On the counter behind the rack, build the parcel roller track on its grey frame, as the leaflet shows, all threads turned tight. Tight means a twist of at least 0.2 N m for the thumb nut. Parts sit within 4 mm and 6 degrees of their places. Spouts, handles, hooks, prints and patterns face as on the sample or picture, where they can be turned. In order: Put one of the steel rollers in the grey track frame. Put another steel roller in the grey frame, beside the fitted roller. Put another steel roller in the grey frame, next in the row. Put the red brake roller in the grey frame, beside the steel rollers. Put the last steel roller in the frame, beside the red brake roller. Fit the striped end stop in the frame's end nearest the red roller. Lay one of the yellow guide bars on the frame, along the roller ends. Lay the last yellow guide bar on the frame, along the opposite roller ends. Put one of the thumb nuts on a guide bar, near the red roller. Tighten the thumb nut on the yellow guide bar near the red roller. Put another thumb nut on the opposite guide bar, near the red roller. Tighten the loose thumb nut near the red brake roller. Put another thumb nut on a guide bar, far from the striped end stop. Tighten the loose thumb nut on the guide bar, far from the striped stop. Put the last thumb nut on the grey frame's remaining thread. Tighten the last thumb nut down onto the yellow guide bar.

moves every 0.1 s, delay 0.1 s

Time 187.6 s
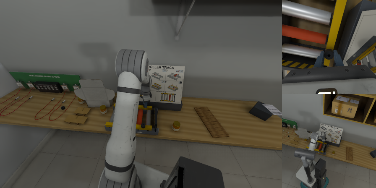C539 R510655403500600499491501600028e493537332 E430539

R500500500500554500500
R500500500500554500500
R500500500500554500500
R500500500500555500500
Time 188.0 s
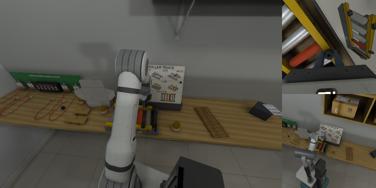C539 R510655403500600500559501581028e493537332 E430539

R500500500500555500500
R500500500500550500500
R500500500500531500500
R500500500500511500500
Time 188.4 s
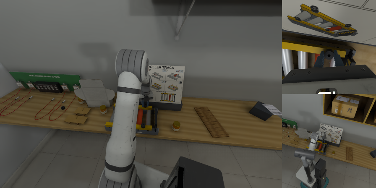C539 R510655403500600500600500509028e494537332 E430539

R500500500500502500500
hold
R500500500500500500510
R500500500500500500509
hold
